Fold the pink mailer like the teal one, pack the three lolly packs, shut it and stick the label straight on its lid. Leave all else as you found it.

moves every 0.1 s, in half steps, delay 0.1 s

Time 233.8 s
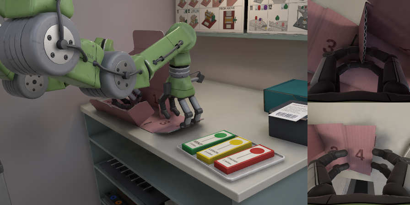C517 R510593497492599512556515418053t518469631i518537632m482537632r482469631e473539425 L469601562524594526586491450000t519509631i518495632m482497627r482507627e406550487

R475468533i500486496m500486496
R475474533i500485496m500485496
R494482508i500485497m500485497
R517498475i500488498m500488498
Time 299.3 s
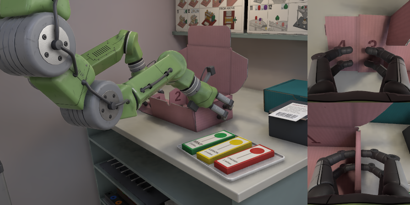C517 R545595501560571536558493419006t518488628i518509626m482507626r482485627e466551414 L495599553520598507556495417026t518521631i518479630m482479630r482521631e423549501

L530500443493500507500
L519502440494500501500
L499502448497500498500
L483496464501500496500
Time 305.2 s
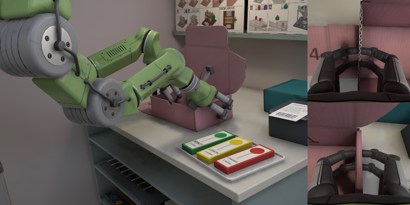C517 R544595501561573532556489418006t518488629i518510627m482507626r482485628e466551416 L506599544521597514556500417000t518508627i518493628m482493630r482507630e426549499

L492536497493500510500
Rm500494496
hold
R497514501499500494500
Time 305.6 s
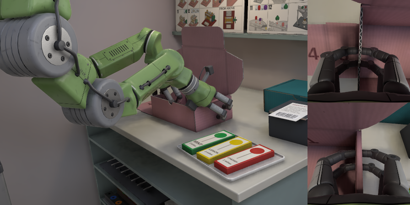C517 R544595501561572532556489418006t518488629i518510627m482507626r482485628e466550416 L506600544519597512556500417000t518508627i518493628m482493630r482507630e427549500

R497522501500500490500
R497528498498500489500
R497536498499500487500m500494497
R498542496501500484500
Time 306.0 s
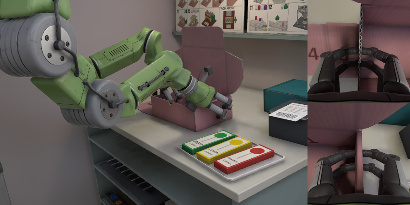C517 R544595501563570532556486418006t518488629i518510627m482507626r482485627e466551415 L506600544519597513556500417000t518508628i518493628m482493630r482507630e428549500

R496548495502500482500
hold
R497548493
R497548493501502484500
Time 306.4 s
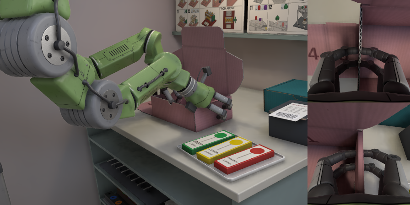C517 R544596501564570533557486419007t518489628i518512627m482508626r482485627e466551415 L506600544519597513556500417000t518508628i518493628m482493630r482507630e428549500

hold
hold
hold
Rt500502499i500494498m500497499r500503499
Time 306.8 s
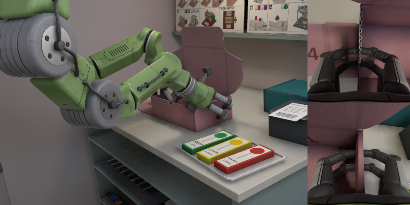C517 R544596501564570533557486419007t518489628i518512627m482508626r482485628e466551415 L506600544519597513556500417000t518508628i518493628m482493630r482507630e428549500

Rt500499500i500499500m500499500r500501500
Ri500501500m500501500r500499500
Rt500498500i500501500m500501500r500498500
Rt500497500i500502500m500502500r500497500
Rt500497500i500502501m500502501r500496500
Rt500493501i500506502m500509502r500494501
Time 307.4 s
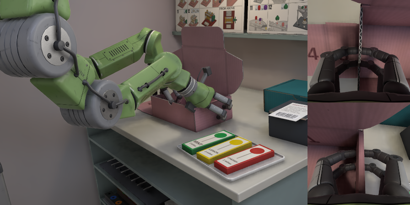C517 R544596502563570534557487419012t518486629i518514627m482511626r482483628e466551415 L506600544519597513556500417000t518508628i518493628m482493630r482507630e428549500

Ri500508503m500511504r500495502
Rt501495501r500498502
Rt501498501i500502502m500504502r500500502
hold
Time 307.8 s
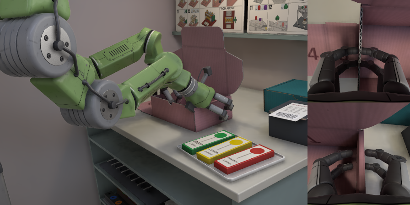C517 R544596502562570534557489419026t519479630i518522630m482521630r482479630e466551415 L506600544519597513556500417000t518508628i518493628m482493630r482507630e428549500

hold
R498518492495504494500 L496514499497502505500t500489494i500518489m500519487r500481487
R496496492492506509500 L497502501498502503500t500496498i500507497m500507496r500493496
R496490495494510513500 L497500501t500501500i500501500m500500501r500499500
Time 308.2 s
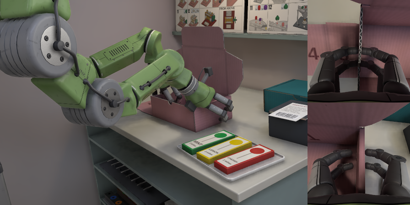C517 R543596501557577530558489419026t519479630i518521631m482521630r482479630e467550417 L505600544518598512556500417000t518508628i518494629m482493630r482507630e427549500

R487492494490508518500 L497494501i500499500m500499500r500501500
R480502486486506524500 L494466501501500498500t500502500i500498500m500498500r500502500
R480502486485504529500 L493432503502500497500t500503500i500497500m500498499r500502499
R482504488484502530500 L485422514498500499500t500507501i500493500m500493499r500507499
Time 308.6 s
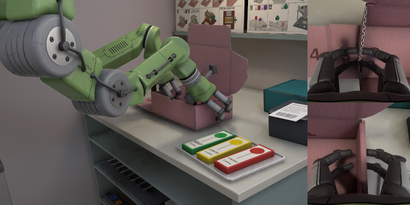C517 R540597499543588519556491417026t519479630i518521631m482521630r482479630e471546422 L505592545519597513556500417003t518511628i518491629m482491631r482510631e427547500

R484504489481502531500 L477430530494500501500t500512502i500488501m500487500r500513500
R482506490481504531500 L461460556487500505500t500516501i500483501m500483500r500517500
R482506490483504532500 L450492577480502508500t500515501i500483501m500484500r500516500
R482506490483504532500 L447522580479502510500t500509502m500489500
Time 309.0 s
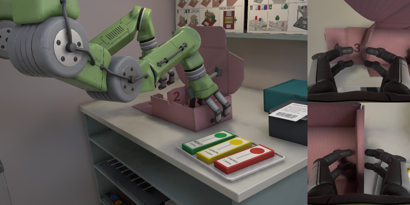C517 R535598496518598505556494417026t519479630i518521631m482521630r482479630e477541429 L496583558516599501555492417041t518529630i518473630m482473630r482528630e429541507

R482508490482502529500 L452546574479502510500i500494501
R486516495490500518500 L457566563482502509500
R492526502 L463570550484502509500
R494532501 L477546526489500505500t500500499
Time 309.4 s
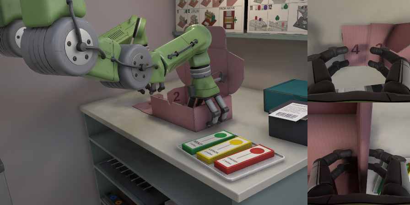C517 R532602496507600498556495417026t519479630i518521631m482521630r482480629e481539434 L487597571509599487554484418046t518531632i518469631m482469630r482531630e432539519

R497532498500500500500
R500528493
R501526491t500497503r500496506 L502500497
Rr500495507
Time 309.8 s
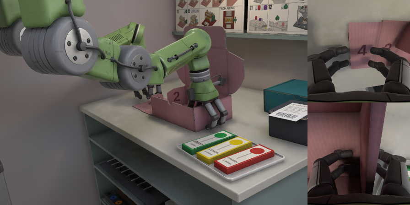C517 R532603496507600500556496417024t519481628i518521631m482521630r482482626e482539435 L486597571509599486555483418046t518531631i518469631m482469630r482531630e432539520

Rt499497504m500500501r500494507
Rt499496504r500493508
hold
Rt500495505r500492509 L504500498
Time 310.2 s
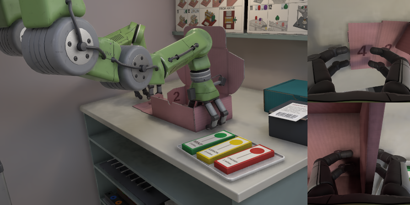C517 R532603496507600500556496417024t518481629i518521631m482521631r482482627e482539435 L487597571509599487555484418046t518531631i518469631m482469630r482531630e432539520

Rr500491510
Rr500490510
Rr500489510 L503500499
Rt500494504
Rr500488510
